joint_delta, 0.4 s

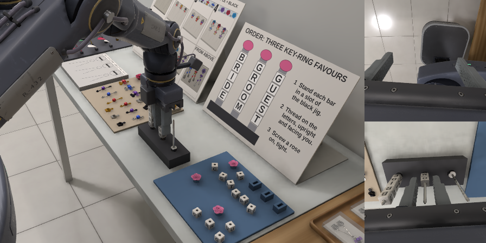R joints -29 69 3 65 -24 59 36, 527 89 64, 0 0 -100, 15 -99 0, 26. L joints -15 -10 -2 132 -22 65 24, 261 217 230, 0 0 -100, 0 -100 0, 110. Torso joints 530. Base. Camera 230 -654 615, 35 75 -56, 91 -42 0

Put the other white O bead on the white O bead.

R498490501499502511498495
